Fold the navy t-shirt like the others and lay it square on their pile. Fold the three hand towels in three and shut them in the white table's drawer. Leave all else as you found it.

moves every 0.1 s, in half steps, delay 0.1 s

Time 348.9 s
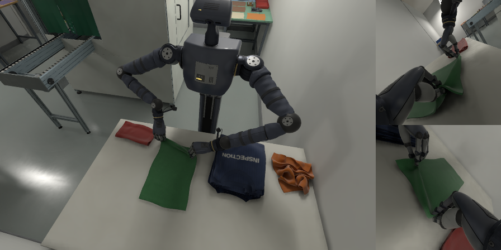C549 R460729422500600500510500401000t515539625i523552626m504552626r488547621l472549609e401660500 L503729393453588501588547498000t520456624i522443627m504455624r488453621l472451609e610651380

hold
hold
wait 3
Lt498479489i498516494m501499499r499494501l499495501
Lt496503498i499497499m500486501r499487501l498487501
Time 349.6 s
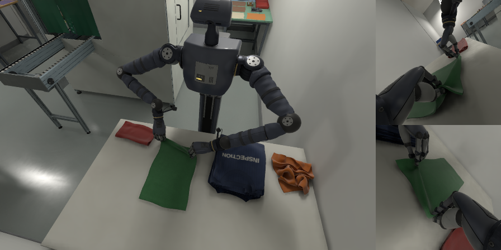C549 R460729422500600500510500401000t515539625i523552626m504552626r488547621l472549609e401660500 L503729393453588501588547498000t520456624i522443627m504455624r488453621l472451609e610651380

Lt495522500i499485498m500476501r500479501l500475500
Lt495527501i499484498m500473502r500479500l501480500
Lt497524501i499486498m500481500r501486499l501489499
Lt499509500i500494500m500492500r500493499l501495499
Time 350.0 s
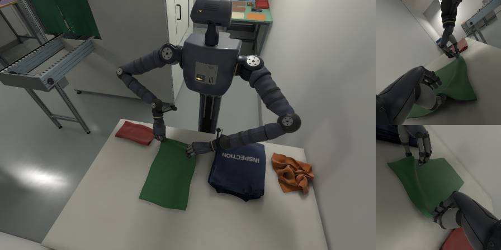C549 R460729422500600500510500401000t515539625i523552626m504552626r488547621l472549609e401660500 L503729393453588501588547498033t515477624i521428626m504430625r487430622l472427610e610651380

Li500499500l501497499
Lt500499500r500499500
hold
hold
L516494496499506498500
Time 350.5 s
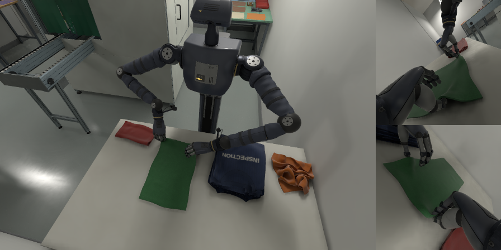C549 R460729422500600500510500401000t515539625i523552626m504552626r488547621l472549609e401660500 L503729393453588501588547498041t515481624i521425625m504425625r487425622l473423609e610651380

L531490492500512496500
L533488492500514496500
L526486496500516494500
L515482505499514485500
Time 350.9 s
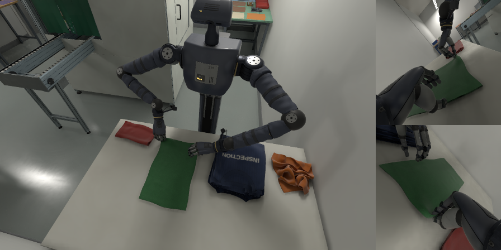C549 R460729422500600500510500401000t515539625i523552626m504552626r488547621l472549609e401660500 L509727392455589505589545490041t515481624i521425625m504425625r487425622l473423609e612645379

L507478512499508479500
L505474519497506475500
L507472523495508474500
L505476524495508474500e511510507
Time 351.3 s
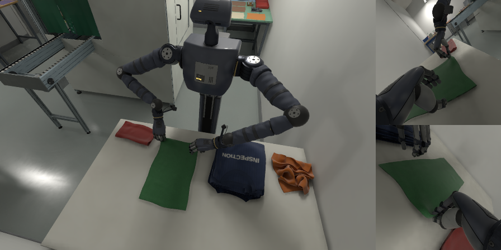C549 R460730422500600500510500401000t515539625i523552626m504552626r488547621l472549609e401660500 L511722395470595505594531484041t515481624i521425625m504425625r487425622l473423609e611637378

L503484525497506475500e496506500
L498490522500494477500e499522503
L499498520500482477500
L498500518499476479500
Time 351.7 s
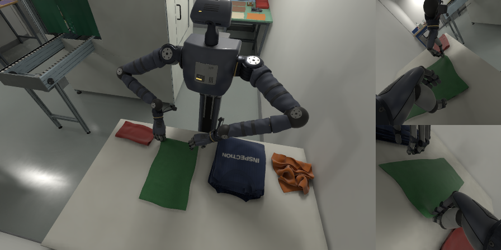C549 R460730422500600500510500401000t515539625i523552626m504552626r488547621l472549609e400660500 L512719400488599504598513484041t515481624i521425625m504425625r487425622l473423609e613641379

L496498519499474479500
L494498517499474479500
L491500516499474479500
L492500514499474479500
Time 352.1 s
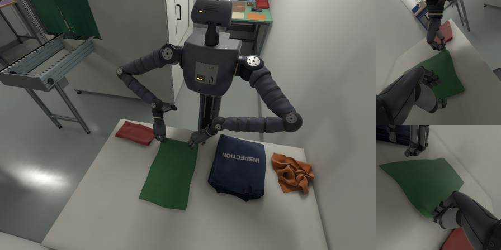C549 R460729422500600500510500401000t515539625i523552626m504552626r488547621l472549609e400660500 L512719403503600501600497502041t515481624i521425625m504425625r487425622l473423609e610648379

L493500511499472481500
L495502510498470490500
L495504508498468501500
L497506508496466506500
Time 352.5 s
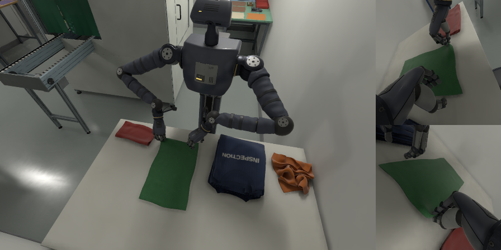C549 R460729422500600500510500401000t515539625i523552626m504552626r488547621l472549609e400660500 L511719405512599503596488524041t515481624i521425625m504425625r487425622l473423609e602653378

L498506507496464506500
L498508507496464506500
L496512506496464506500e488536513
L496514506494464507500e484538515
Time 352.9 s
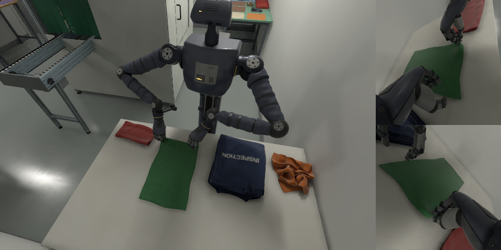C549 R460729422500600500510500401000t515539625i523552626m504552626r488547621l472549609e400660500 L510721407507600502587493549041t515481624i521425625m504425625r487425622l473423609e601661381

L496516506494464507500e483542517
L496518506496464506500e482544520
L498520505496464506500e481544522
L498520505496464506500e479542523
